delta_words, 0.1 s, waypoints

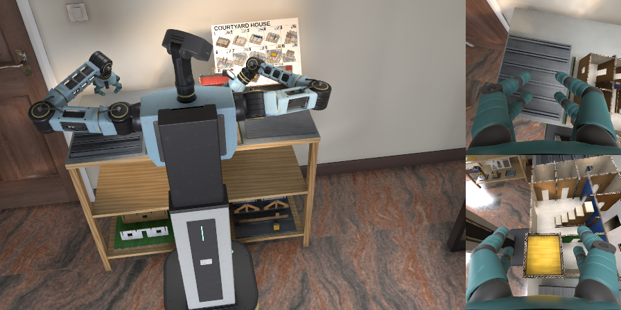R -99 1117 1657, -70 70 -15, -10 11 99, 104, tips 19 -60 131, 19 60 132, -19 59 132, -19 -59 132. L -578 1046 1686, -15 85 51, 96 0 29, 35, tips 19 26 131, 19 -26 131, -19 -26 131, -19 26 131. Base. Camera 1307, -3 65 76, 100 4 0

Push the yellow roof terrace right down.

R down 5 near 1 tipaway 1 open 2t500500500i500502499m500502499r500498499 L right 0 open 1t500501500i500499500m500499500r500500500 B500499500
